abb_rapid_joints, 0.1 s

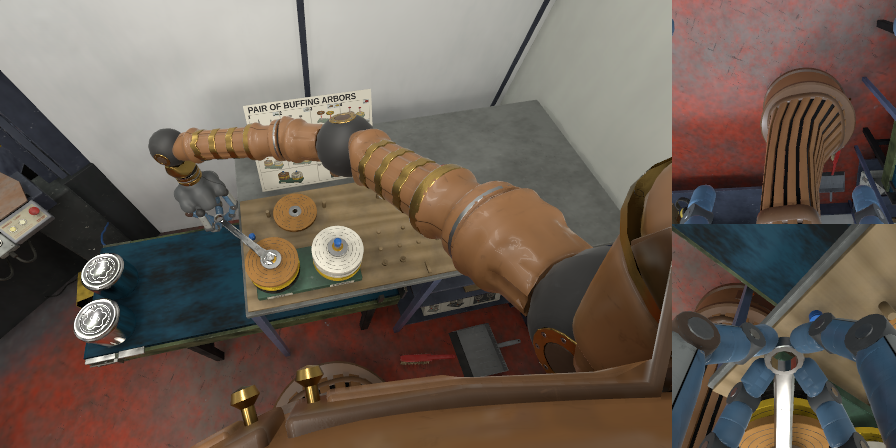R joints -6 65 -90 56 -109 82 -16, 673 168 157, -7 -7 -99, -17 -98 8, 24, tips 0 -20 177, 20 0 177, 2 23 178, -23 -1 178. L joints 43 72 94 129 107 98 -136, -33 669 359, 0 0 -100, 82 58 0, 195, tips 0 110 179, 110 0 179, 0 -110 179, -110 0 179. Torso joints 642. Base. Head -17 60. Camera 101 -13 989, 47 -15 -87, -29 -96 0
T_ROB_R: MoveAbsJ [-5.8,65.4,-90.0,55.9,-108.8,81.7,-16.2], vmax, fine, tool0;
T_ROB_R: g_MoveTo 23.6;
T_ROB_R: Set_thumb [0.0,-20.1,176.8];
T_ROB_R: Set_index [20.3,0.1,176.8];
T_ROB_R: Set_middle [1.7,23.1,177.9];
T_ROB_R: Set_ring [-23.0,-1.1,177.6];
T_ROB_L: MoveAbsJ [43.1,72.0,94.2,128.5,106.9,98.0,-135.9], vmax, fine, tool0;
T_ROB_L: g_MoveTo 195.4;
T_ROB_L: Set_thumb [0.0,109.8,178.8];
T_ROB_L: Set_index [109.9,0.0,178.8];
T_ROB_L: Set_middle [0.0,-109.8,178.8];
T_ROB_L: Set_ring [-109.8,0.0,178.8];
Set_torso [641.7];
Set_base [0.0,0.0,0.0];
Set_head [-17.1,60.2];

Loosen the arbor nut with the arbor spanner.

T_ROB_R: MoveAbsJ [-8.6,65.8,-91.5,58.0,-108.5,81.9,-24.0], vmax, fine, tool0;
T_ROB_R: g_MoveTo 8.5;
T_ROB_R: Set_thumb [-1.0,-11.5,171.8];
T_ROB_R: Set_index [8.0,2.4,170.7];
T_ROB_R: Set_middle [-8.7,-11.4,153.2];
T_ROB_R: Set_ring [9.4,10.5,154.2];
T_ROB_L: MoveAbsJ [43.2,72.0,94.2,128.5,106.9,98.1,-136.0], vmax, fine, tool0;
Set_base [0.0,-0.2,0.0];
